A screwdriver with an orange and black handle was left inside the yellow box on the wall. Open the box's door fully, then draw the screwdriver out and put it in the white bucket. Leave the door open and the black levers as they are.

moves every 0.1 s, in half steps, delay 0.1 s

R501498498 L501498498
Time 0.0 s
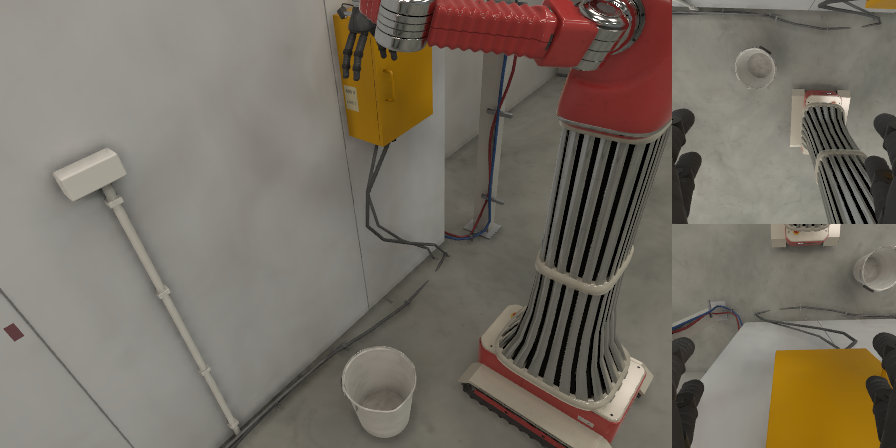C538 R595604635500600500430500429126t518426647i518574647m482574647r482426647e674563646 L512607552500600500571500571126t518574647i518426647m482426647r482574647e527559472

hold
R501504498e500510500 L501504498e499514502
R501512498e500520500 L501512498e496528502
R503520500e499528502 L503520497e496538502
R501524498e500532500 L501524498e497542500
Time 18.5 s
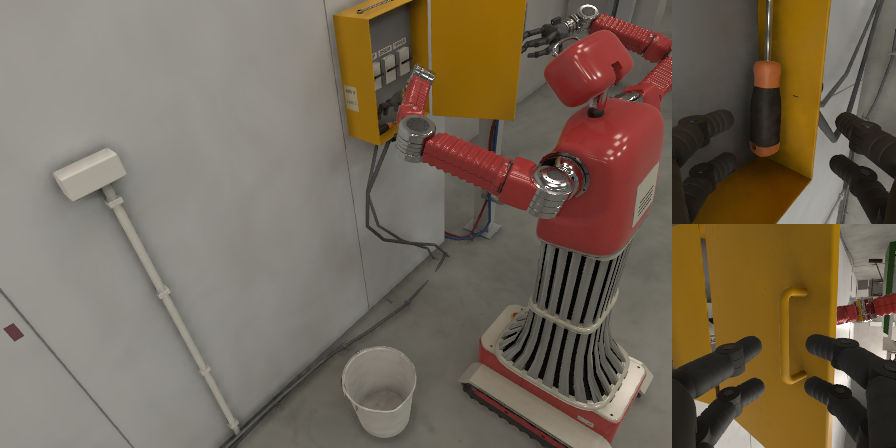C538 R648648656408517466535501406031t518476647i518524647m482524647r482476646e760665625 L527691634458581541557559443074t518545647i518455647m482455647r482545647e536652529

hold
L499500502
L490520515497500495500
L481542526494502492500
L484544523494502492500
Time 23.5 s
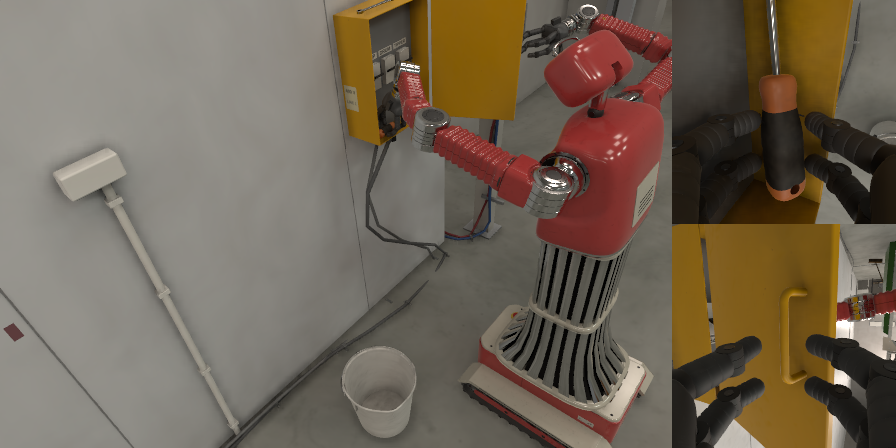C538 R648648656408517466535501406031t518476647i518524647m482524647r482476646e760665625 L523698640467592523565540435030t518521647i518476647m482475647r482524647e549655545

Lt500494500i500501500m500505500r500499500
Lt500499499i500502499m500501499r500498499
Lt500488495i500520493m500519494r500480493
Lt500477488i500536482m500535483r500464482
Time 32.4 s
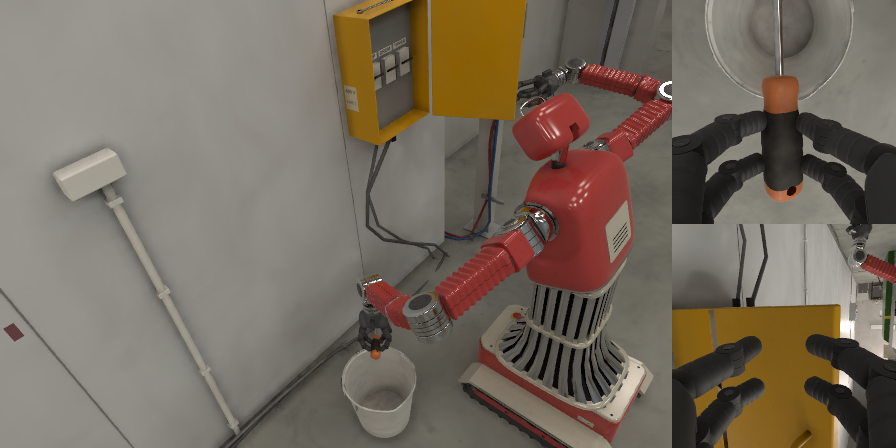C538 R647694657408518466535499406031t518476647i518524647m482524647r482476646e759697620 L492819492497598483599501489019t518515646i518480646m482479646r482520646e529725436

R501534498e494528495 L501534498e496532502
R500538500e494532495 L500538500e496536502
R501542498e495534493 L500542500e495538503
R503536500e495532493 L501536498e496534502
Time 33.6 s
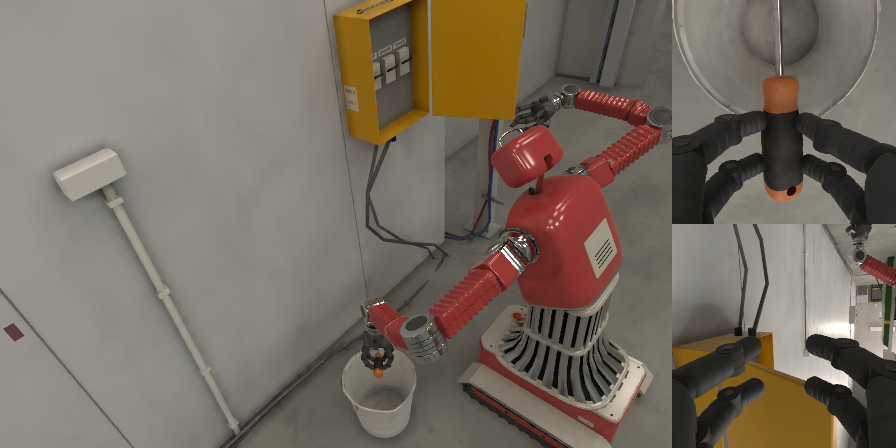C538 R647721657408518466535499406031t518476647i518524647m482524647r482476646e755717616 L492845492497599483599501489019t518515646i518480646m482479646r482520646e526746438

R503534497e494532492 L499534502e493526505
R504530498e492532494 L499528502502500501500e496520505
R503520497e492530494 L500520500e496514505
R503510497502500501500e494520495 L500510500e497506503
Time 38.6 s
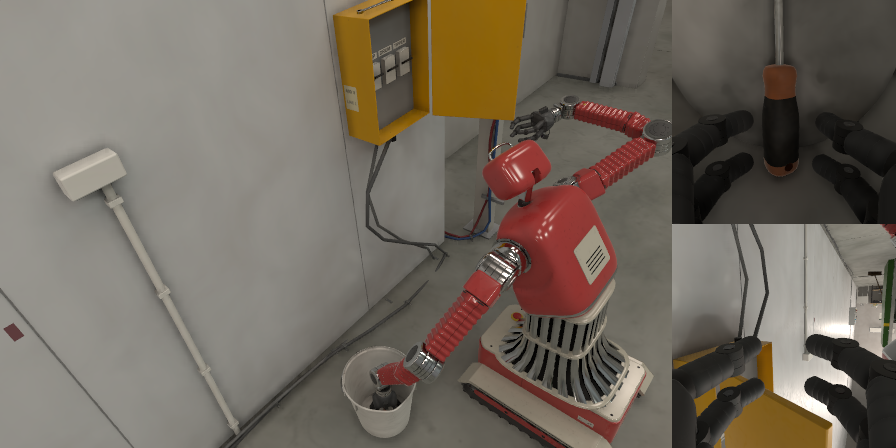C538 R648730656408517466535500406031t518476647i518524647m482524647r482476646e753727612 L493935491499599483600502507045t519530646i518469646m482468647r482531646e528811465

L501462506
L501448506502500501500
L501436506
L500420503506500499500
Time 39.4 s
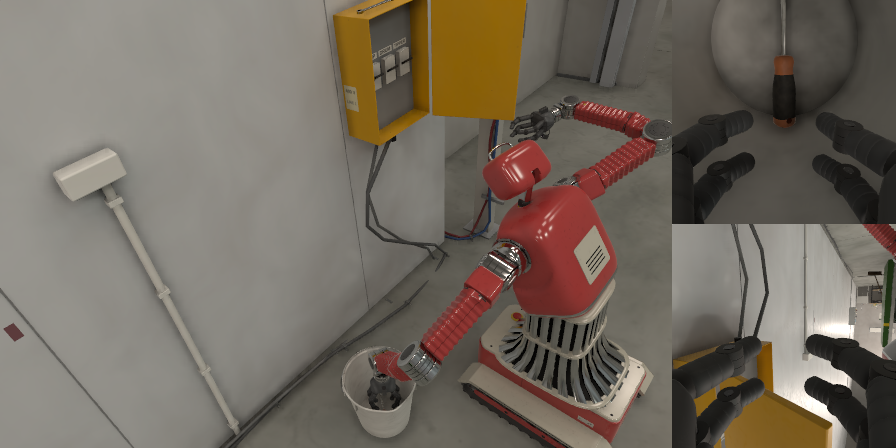C538 R648730656408517466535500406031t518476647i518524647m482524647r482476646e753727612 L493908493498599489600503508045t519530646i518469646m482469647r482531646e524792451

L501394498508500499500
L501394498508500499500
L500394500510500501500
L501396498510500501500
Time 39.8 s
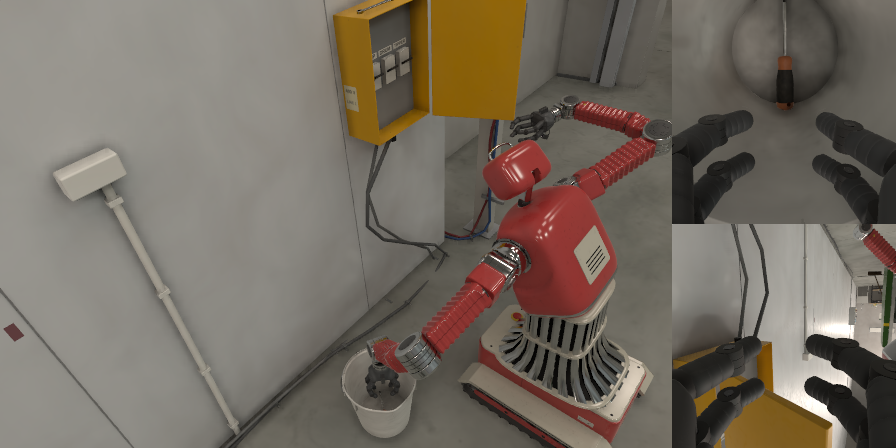C538 R648730656408517466535500406031t518476647i518524647m482524647r482476646e753727612 L493886492497600496600503508045t519530646i518469646m482469647r482531646e522772444

L500398500510500501500
L501412498508500499500
L501426498507500498500e517436486
L500444500506500499500
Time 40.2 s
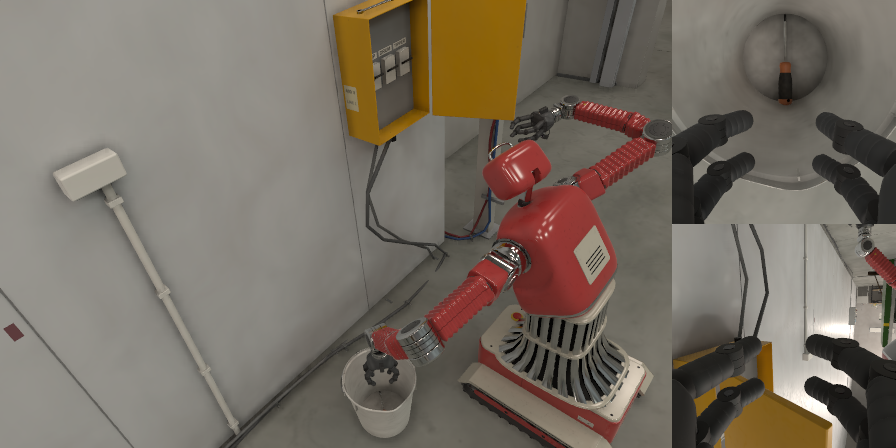C538 R648730656408517466535500406031t518476647i518524647m482524647r482476646e753727612 L493867492497600502600503508045t519530646i518469646m482469647r482531646e524752440

L500464500
L501484498
hold
hold
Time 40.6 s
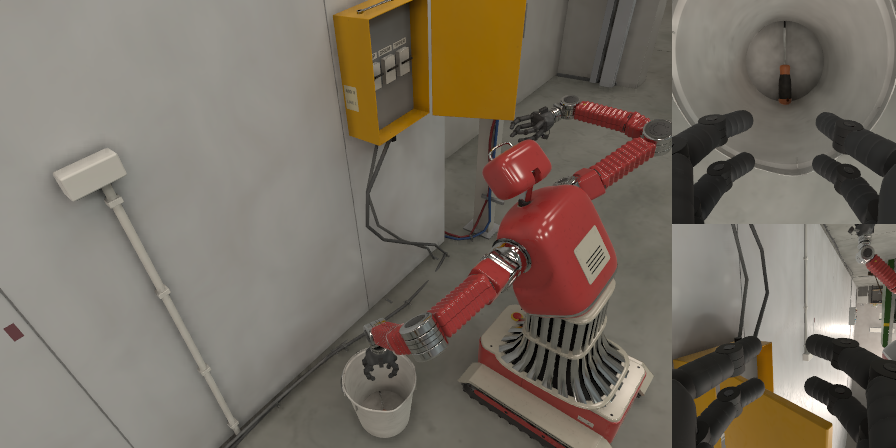C538 R648730656408517466535500406031t518476647i518524647m482524647r482476646e754726612 L493860493497600504600503508045t519530646i518469646m482469647r482531646e526745438

hold
hold
hold
hold
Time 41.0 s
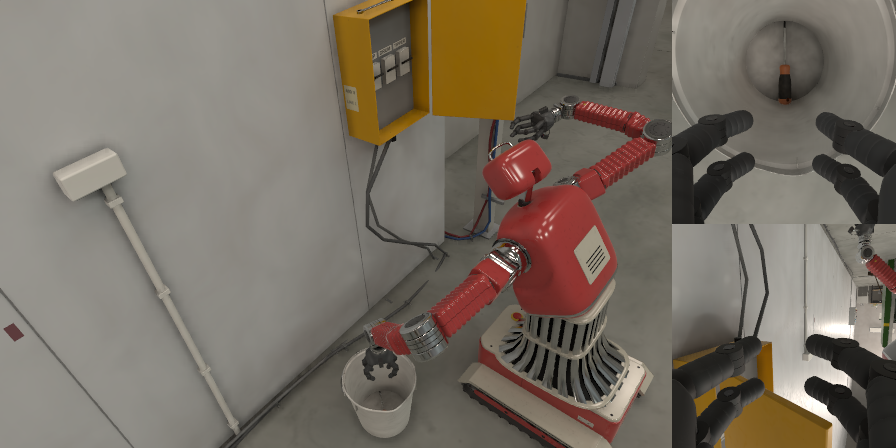C538 R648730656408517466535500406031t518476647i518524647m482524647r482476646e754726612 L493860493497600504600502508045t519530646i518469646m482469647r482531646e526745438

hold
hold
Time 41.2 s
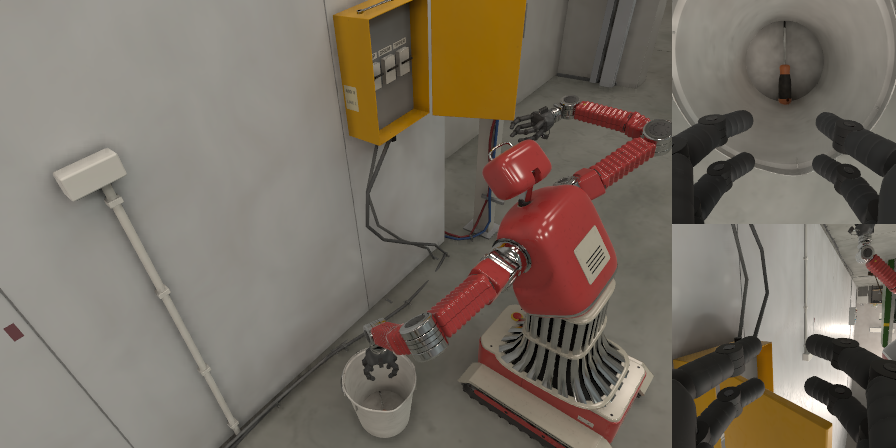C538 R648730656408517466535500406031t518476647i518524647m482524647r482476646e754726612 L493860493497600504600502508045t519530646i518469646m482469647r482531646e526745438

hold
hold
hold
hold
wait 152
done
